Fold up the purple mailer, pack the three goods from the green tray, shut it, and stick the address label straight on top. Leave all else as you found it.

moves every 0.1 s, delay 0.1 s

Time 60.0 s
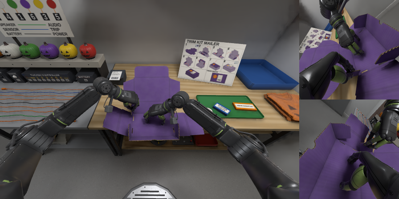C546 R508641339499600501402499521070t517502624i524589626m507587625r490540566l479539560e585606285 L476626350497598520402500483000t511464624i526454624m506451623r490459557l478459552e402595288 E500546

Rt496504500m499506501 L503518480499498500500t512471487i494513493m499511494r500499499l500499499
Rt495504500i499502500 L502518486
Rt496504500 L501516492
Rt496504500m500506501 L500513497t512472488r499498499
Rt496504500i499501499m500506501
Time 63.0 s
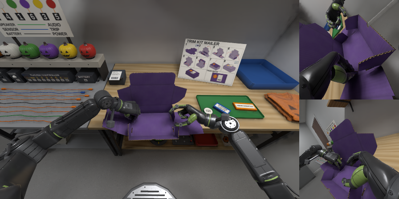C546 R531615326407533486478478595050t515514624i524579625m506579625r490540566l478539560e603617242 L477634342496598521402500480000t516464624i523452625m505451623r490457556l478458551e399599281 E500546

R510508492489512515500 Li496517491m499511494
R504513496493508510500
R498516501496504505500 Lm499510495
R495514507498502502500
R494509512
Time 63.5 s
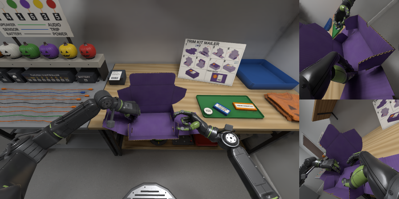C546 R534620326401512498497490599050t515514624i524579625m506579625r490540566l478539560e597622229 L477634342496598521402500480000t516464624i522452625m506451623r490457556l478458551e399599281 E500546

R494504516 Lm499511494
R495503518
R495504518t498500500
R495506516 Lm498508496
R495507512t497501501
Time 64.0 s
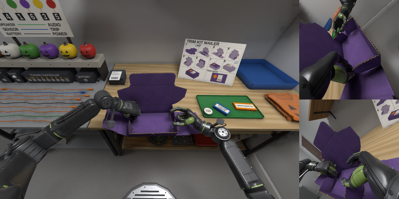C546 R532623334401512498497490599050t517514624i524579625m506579625r490540566l478539560e593625237 L477634342496598521402500480000t517464624i522452625m508451623r490457556l478458551e399599281 E500546

R495507507t496500501
R495506503
R496504500t495499500
R498504499t494498499
Rm499502500
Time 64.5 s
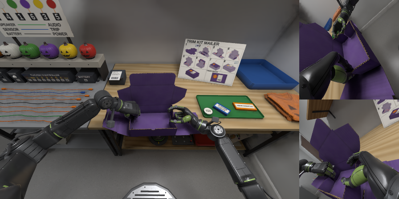C546 R530625338401512498497489599048t518516625i524579625m507578625r490540566l478539560e590626241 L477634342496598521402500480000t517464624i522452625m508451623r490457556l478458551e399599281 E500546

Rt493497499
R500503499m498502500
Rt492496499m498502500 Lt507482493i498511494m498505497
Rt492496499 L499501499t502496499i500503499m499501500
Rt492495499 L499500499t500502500i500499500m500499500
Rm498502500 L500499499t500503500i498496500m501497500
Rt492495499m498502500 L500497499t500505500i498491500m502491500r500501501l500500501
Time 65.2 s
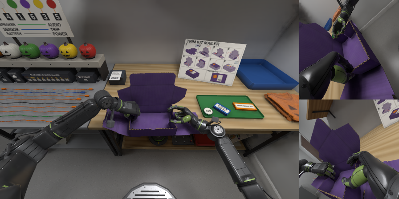C546 R529625338401512498497489599048t516516624i524579625m507579625r490540566l478539560e590626241 L477634342496598521402500480000t517466625i523451625m507450624r490457556l478458551e399599281 E500546

L501493499t499517499i499474500m501481500r500502504l500502504
Rt492495500 L501488500t499514500i500482501m500482501l500501503
L501480500t499507500i501488500m498487501r500501506l501501504
Rt492495500 L502471500i501496500
Rm498499500 L507463500i501498500r500500502l501502504
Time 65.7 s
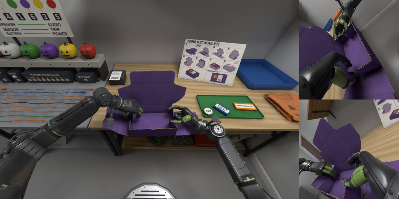C546 R530625338401512499497489599051t516514624i524579625m507581625r490540566l478539560e590626241 L478629341496598521402500480035t516480624i522430625m508430624r490459560l478459554e399597283 E500546

Rt492496499m498498500 L510458500r500500502
L506456499500500498500r500500502l501501503
Rm497498500 L494460496499500493500l500500502
Rt491496499m497498500 L474473491497501486500r500500502
L455487487495502479500l500500501
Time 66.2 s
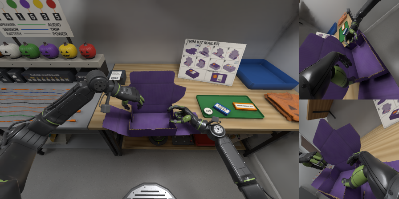C546 R529625338401512499497489599051t515514624i524579625m507580625r490540566l478539560e589626241 L479608341500598520402504480035t515478625i523428625m507428625r490459564l479461559e399590288 E500546

Rm498498500 L443498485494503475500
L439504486495503474500r500501501
L439510488497502476500
Rt492496499 L443515490498501480500
L448524494500501484500
